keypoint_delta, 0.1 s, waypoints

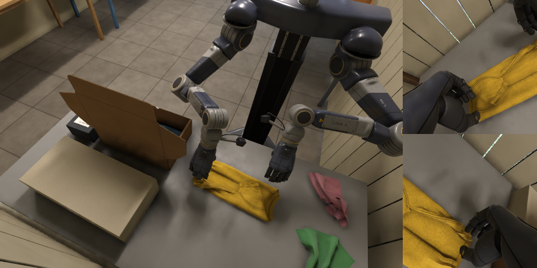R 50 770 391, 9 97 21, -39 23 -89, 27, tips 15 26 124, 21 67 125, 4 68 125, -13 68 122, -28 70 109. L 281 742 373, 0 100 0, 40 0 92, 25, tips 15 -27 124, 21 -66 125, 4 -67 125, -12 -66 122, -27 -69 109. Base. Camera 1642, 3 81 59, 100 -4 0

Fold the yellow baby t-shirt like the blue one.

R496520462513484527511498522t500500500i500500500m500500500r500499499l500500500 L500499501501499504498499495t500501500i500500500m500500500r500500500l500501500 B500501500
